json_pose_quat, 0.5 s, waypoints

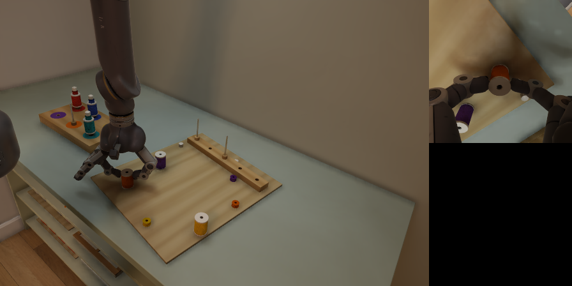R 438 -14 45, 0 0 -100, -45 89 0, 30, tips 0 -29 158, 30 122 159, 0 24 159, -30 122 159. Base. Camera -55 -521 606, 76 37 -53, 49 -87 8
{"arm": {"position": [0.438, -0.014, 0.045], "rotation": [0.000, -0.234, 0.972, 0.002], "gripper": 0.030, "thumb": [0.000, -0.029, 0.158], "index": [0.030, 0.122, 0.159], "middle": [0.000, 0.024, 0.159], "ring": [-0.030, 0.122, 0.159]}, "base": [0.000, 0.000, 0.000]}

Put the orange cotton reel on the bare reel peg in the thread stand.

{"arm": {"position": [0.443, 0.003, 0.095], "gripper": 0.014, "thumb": [0.000, -0.024, 0.155], "index": [0.030, 0.106, 0.170], "middle": [0.000, 0.017, 0.156], "ring": [-0.030, 0.107, 0.171]}}
